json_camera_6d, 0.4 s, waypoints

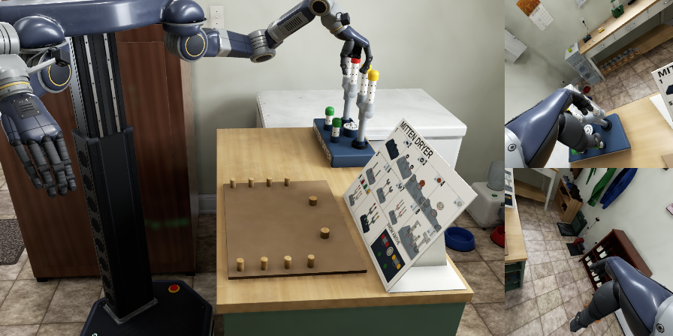R -346 8 783, -1 88 48, 69 35 -63, 96, tips 15 -12 123, 21 106 124, 4 106 125, -13 107 122, -28 104 102. L 318 -307 1407, 1 89 46, -97 13 -22, 45, tips 15 -16 125, 24 -77 126, 6 -77 125, -10 -40 63, -22 -39 59. Base. Camera 756, 1 -88 -48
{"right": {"position": [-0.346, 0.008, 0.783], "rotation": [0.722, -0.327, 0.610, 0.692, 0.353, -0.629], "gripper": 0.096, "thumb": [0.015, -0.012, 0.123], "index": [0.021, 0.106, 0.124], "middle": [0.004, 0.106, 0.125], "ring": [-0.013, 0.107, 0.122], "little": [-0.028, 0.104, 0.102]}, "left": {"position": [0.318, -0.307, 1.407], "rotation": [0.254, 0.445, -0.859, -0.967, 0.128, -0.220], "gripper": 0.045, "thumb": [0.015, -0.016, 0.125], "index": [0.024, -0.077, 0.126], "middle": [0.006, -0.077, 0.125], "ring": [-0.010, -0.040, 0.063], "little": [-0.022, -0.039, 0.059]}, "base": [0.000, 0.000, 0.000]}

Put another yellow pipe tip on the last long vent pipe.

{"right": {"position": [-0.345, 0.008, 0.783], "rotation": [0.722, -0.328, 0.609, 0.692, 0.353, -0.629], "gripper": 0.096, "thumb": [0.015, -0.012, 0.123], "index": [0.021, 0.106, 0.124], "middle": [0.004, 0.106, 0.125], "ring": [-0.013, 0.107, 0.122], "little": [-0.028, 0.104, 0.102]}, "left": {"position": [0.257, -0.237, 1.408], "rotation": [0.254, 0.459, -0.851, -0.967, 0.119, -0.224], "gripper": 0.046, "thumb": [0.015, -0.016, 0.125], "index": [0.024, -0.077, 0.126], "middle": [0.006, -0.076, 0.125], "ring": [-0.010, -0.040, 0.066], "little": [-0.022, -0.039, 0.059]}, "base": [0.000, 0.000, 0.000]}
